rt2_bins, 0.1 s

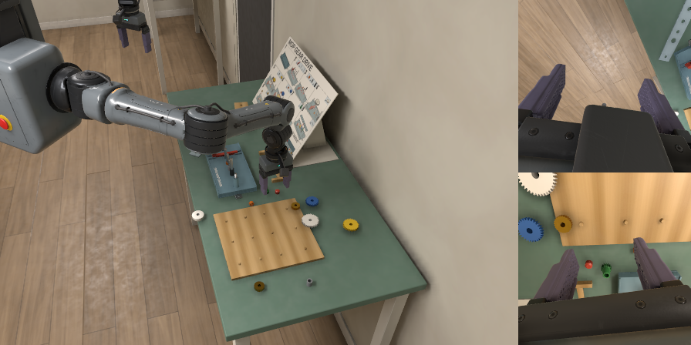R 307 -651 119, 0 0 -100, -77 64 0, 69. L 529 20 372, 0 0 -100, 0 -100 0, 94. Base. Camera -649 -1058 1067, 68 33 -65, 44 -90 0

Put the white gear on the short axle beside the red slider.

0 119 112 125 128 128 131 67 128 128 128 128 128 128 0 128 128 128
